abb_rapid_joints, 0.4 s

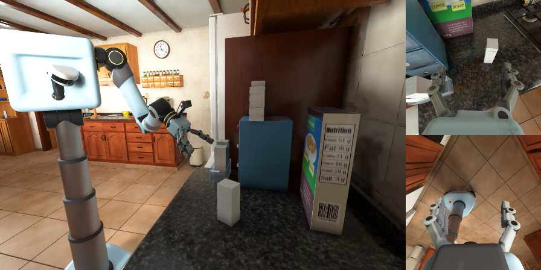R joints 30 0 86 0 -115 0, 516 -241 1029, 0 0 -100, 0 -100 0, 104. L joints 6 20 107 -8 -65 -152, 556 418 1080, 74 37 -57, 39 -92 -8, 104. Torso joints 632. Camera 1076 108 1257, -84 50 -21, 52 86 -3
T_ROB_R: MoveAbsJ [29.5,-0.1,85.8,-0.2,-115.1,0.0], vmax, fine, tool0;
T_ROB_R: g_MoveTo 104.0;
T_ROB_L: MoveAbsJ [6.0,19.5,107.5,-8.3,-64.9,-152.3], vmax, fine, tool0;
T_ROB_L: g_MoveTo 104.0;
Set_torso [632.5];

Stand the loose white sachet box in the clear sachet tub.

T_ROB_R: MoveAbsJ [29.5,-0.1,85.8,-0.1,-115.1,0.0], vmax, fine, tool0;
T_ROB_L: MoveAbsJ [24.4,15.2,84.0,2.5,-65.6,-163.8], vmax, fine, tool0;
